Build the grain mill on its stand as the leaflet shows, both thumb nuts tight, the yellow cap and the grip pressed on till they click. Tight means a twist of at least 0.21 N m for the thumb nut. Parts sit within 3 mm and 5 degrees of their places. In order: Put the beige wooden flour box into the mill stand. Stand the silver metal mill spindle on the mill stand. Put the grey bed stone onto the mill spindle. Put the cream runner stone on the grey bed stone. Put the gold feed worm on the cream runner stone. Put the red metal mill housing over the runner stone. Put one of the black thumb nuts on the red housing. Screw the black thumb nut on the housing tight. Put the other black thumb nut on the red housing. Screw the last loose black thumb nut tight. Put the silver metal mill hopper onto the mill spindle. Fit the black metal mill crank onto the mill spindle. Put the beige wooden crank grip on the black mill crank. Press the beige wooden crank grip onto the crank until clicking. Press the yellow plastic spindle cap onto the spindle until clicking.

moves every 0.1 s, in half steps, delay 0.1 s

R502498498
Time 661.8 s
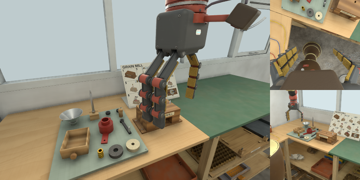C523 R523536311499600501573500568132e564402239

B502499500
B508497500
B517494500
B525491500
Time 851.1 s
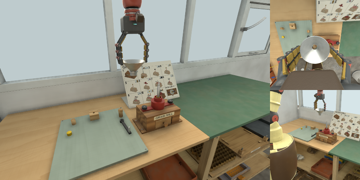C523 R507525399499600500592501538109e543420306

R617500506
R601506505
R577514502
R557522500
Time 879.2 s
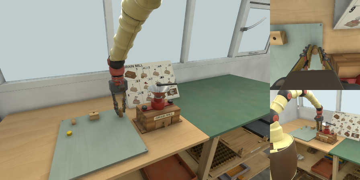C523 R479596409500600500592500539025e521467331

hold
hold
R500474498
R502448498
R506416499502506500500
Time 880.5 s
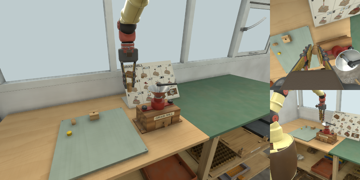C523 R496554410499600500599501513025e534439321

R602414503498534498500
R605422503498534500500
R612430503498534500500
R616438504498532498500
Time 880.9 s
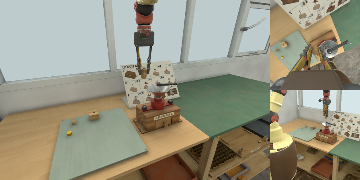C523 R519536411499600501599501487025e548427316

R620446504500532498500
R622462503500530498500
R622478503500526498500
R604506501498520498500
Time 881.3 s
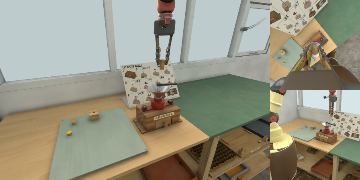C523 R543526413499600500594501466025e559423313

R575528501500516498500
R541540500500510498500
R517536497
R503526496
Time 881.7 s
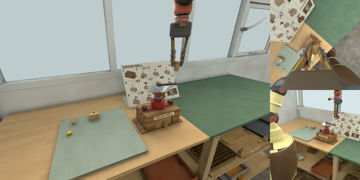C523 R557531414500600500590500457025e563425315

R501514494500500500500
hold
R503498496
hold
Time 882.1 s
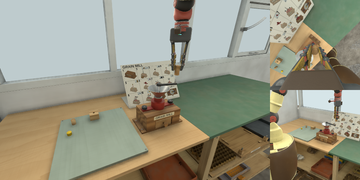C523 R557536414500600500590500457025e563426316

hold
hold
hold
hold
hold
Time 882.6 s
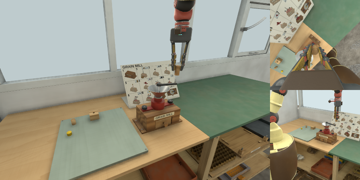C523 R557536414500600500590500457025e563426316

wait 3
R499496496
R497498493499500504500
R498502489497500505500
R499504487496500509500
R499504487496500511500
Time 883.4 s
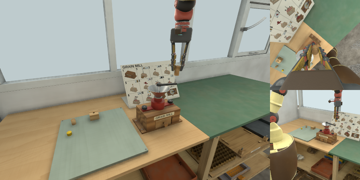C523 R557536413498600499590501457025e564426316

R499504487496500509500
R499506487496500507500
R498508491
R497508493
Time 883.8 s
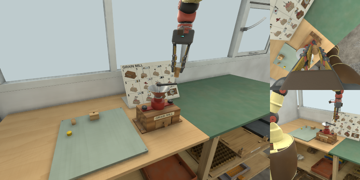C523 R557538411491600496590506457025e566427317

R499508496
R499508496
R499508496
R499508496
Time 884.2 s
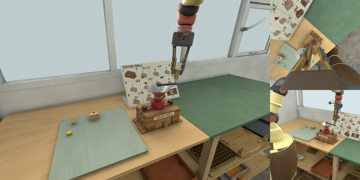C523 R556541411491600496590506457025e566428318

R498508498
R498508498
R498508498
R499508496
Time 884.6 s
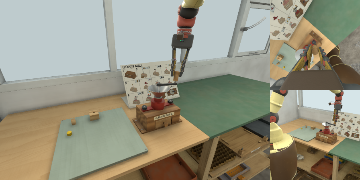C523 R556543411491600496590506457025e566429319

R499506496
R499504496
hold
hold
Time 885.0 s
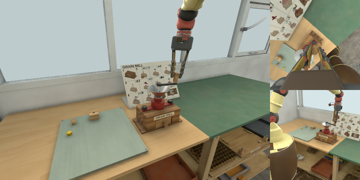C523 R556545411491600496590506457025e565430319

hold
R501496496500500500540
R501496496500500500540
R499496496500500500540
R498496498500500500540
R498496498500500500540
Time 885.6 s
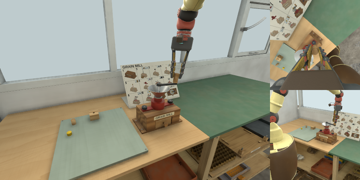C523 R556545411491599495590506457027e565430319

R501496496500500500540
R501496496500500500540
R501496496500500500536
hold
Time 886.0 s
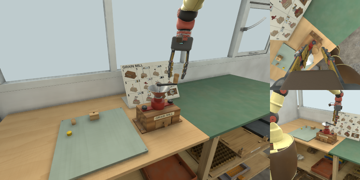C523 R556545411491599495590506457054e565430319

hold
hold
hold
hold
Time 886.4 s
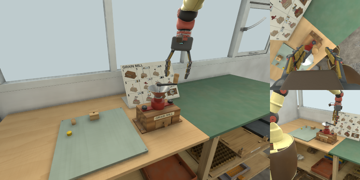C523 R556545411491599495590506457081e565430320

hold
R501498494506502511500
R504500493513502525500
R508504489520504541500
R510504490527506555500
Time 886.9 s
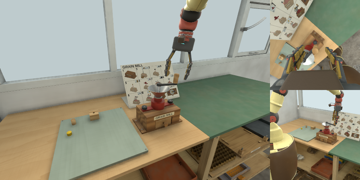C523 R556546411480598500588518456081e570428316

R510508490531506566500
R508510491534506570500
R505514495536508573500
R503512496538508575500
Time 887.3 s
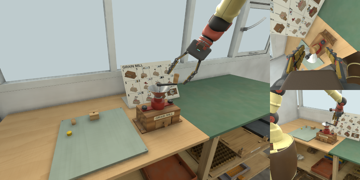C523 R558548409446582518572556461081e581429313

R500510498538508575500
R498508498538508575500
R498508500536508571500
R498506498534508564500
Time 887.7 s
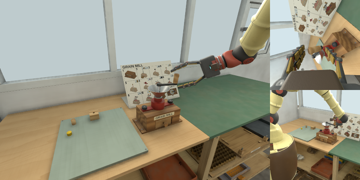C523 R558551409413533538527594479081e597451321

R498502498528508553500
R497500495522506543500
R499498496513502525500
R499498496506502511500
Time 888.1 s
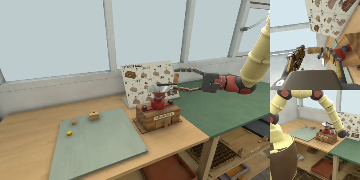C523 R557552409410496544493600495081e600467327

hold
hold
hold
hold
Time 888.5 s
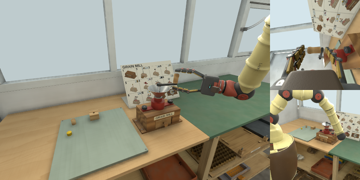C523 R558552409411493544491599496081e600467327

hold
R498496498
R498496498
R498496498
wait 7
R500498498
R500500498500498500460
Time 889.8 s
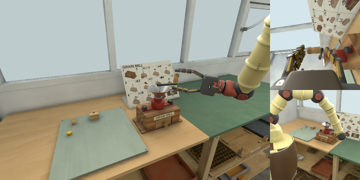C523 R557552410411493544491599496081e600468327

R500500498500498500460
R500496498500500500460
hold
hold
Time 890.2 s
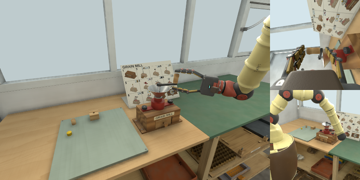C523 R557553410410493544491599496081e600468328

R499498496500500500460
R498498498500500500460
R498496498500500500460
R501496496500500500460
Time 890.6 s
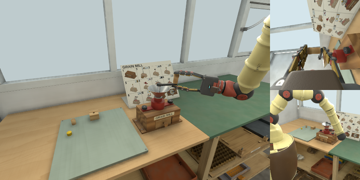C523 R557553410410493544491599496059e600468327

R501494496500500500460
hold
hold
hold
